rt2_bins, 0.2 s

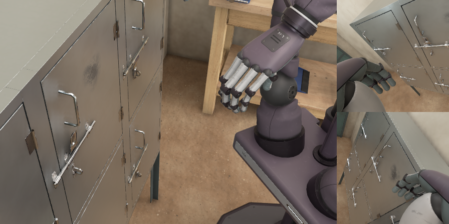R 348 -223 1488, 0 0 -100, 100 0 0, 114, tips 15 -24 137, 21 109 141, 4 109 141, -13 110 136, -28 111 118. L 427 59 1418, 2 -5 -100, -100 -5 -2, 83, tips 15 5 140, 21 -93 141, 4 -93 141, -12 -93 136, -27 -93 121. Camera 870 521 1938, -36 -63 -69, -88 47 4

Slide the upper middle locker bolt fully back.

0 128 128 128 128 128 128 0 128 128 128 128 128 128 128 128 128 128 128 128 128 128 128 156 119 114 110 120 145 116 128 122 128 128 133 128 128 133 128 128 133 128 128 135 128
